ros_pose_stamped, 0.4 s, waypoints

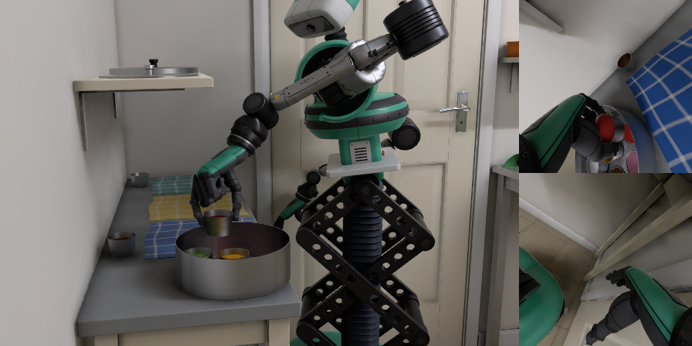R 193 -256 604, -16 -4 -99, 97 17 -17, 96, tips 15 -12 123, 21 106 124, 4 106 125, -13 107 122, -28 104 102. L 265 552 916, -12 21 -97, -90 -44 1, 33, tips 15 -13 124, 15 -77 126, 6 -45 63, -10 -42 56, -22 -42 51. Base. Camera 28 1522 1211, 15 -97 -21, -99 -15 -2
right_pose: {position: {x: 0.1926, y: -0.2560, z: 0.6036}, orientation: {x: -0.641, y: -0.763, z: 0.067, w: 0.051}}
right_gripper: {position: 0.0960}
right_thumb: {thumb_x: 0.0150, thumb_y: -0.0121, thumb_z: 0.1231}
right_index: {index_x: 0.0211, index_y: 0.1057, index_z: 0.1242}
right_middle: {middle_x: 0.0040, middle_y: 0.1063, middle_z: 0.1253}
right_ring: {ring_x: -0.0125, ring_y: 0.1067, ring_z: 0.1216}
right_little: {little_x: -0.0281, little_y: 0.1044, little_z: 0.1022}
left_pose: {position: {x: 0.2654, y: 0.5521, z: 0.9160}, orientation: {x: -0.843, y: 0.524, z: 0.106, w: 0.059}}
left_gripper: {position: 0.0331}
left_thumb: {thumb_x: 0.0148, thumb_y: -0.0128, thumb_z: 0.1243}
left_index: {index_x: 0.0153, index_y: -0.0772, index_z: 0.1255}
left_middle: {middle_x: 0.0063, middle_y: -0.0446, middle_z: 0.0628}
left_ring: {ring_x: -0.0104, ring_y: -0.0423, ring_z: 0.0559}
left_little: {little_x: -0.0221, little_y: -0.0422, little_z: 0.0509}
base: {forward: 0.0000, left: 0.0000, turn_left: 0.000}

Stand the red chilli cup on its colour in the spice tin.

right_pose: {position: {x: 0.1928, y: -0.2563, z: 0.6040}, orientation: {x: -0.642, y: -0.762, z: 0.064, w: 0.051}}
right_thumb: {thumb_x: 0.0149, thumb_y: -0.0120, thumb_z: 0.1231}
left_pose: {position: {x: 0.2655, y: 0.5523, z: 0.9050}, orientation: {x: -0.843, y: 0.524, z: 0.104, w: 0.063}}
left_gripper: {position: 0.0183}
left_thumb: {thumb_x: 0.0150, thumb_y: -0.0246, thumb_z: 0.1232}
left_index: {index_x: 0.0162, index_y: -0.0666, index_z: 0.1243}
left_middle: {middle_x: 0.0063, middle_y: -0.0441, middle_z: 0.0635}
left_ring: {ring_x: -0.0106, ring_y: -0.0425, ring_z: 0.0558}
left_little: {little_x: -0.0216, little_y: -0.0417, little_z: 0.0512}
base: {forward: -0.0002, left: -0.0004, turn_left: -0.001}
